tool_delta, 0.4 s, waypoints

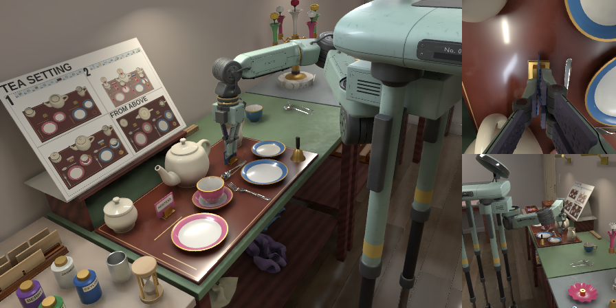R -58 585 1082, -6 99 -9, 83 0 -56, 1. Base. Camera 643, -4 49 87, 100 9 0

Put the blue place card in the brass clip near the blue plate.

R501500509500500499512 B500500500
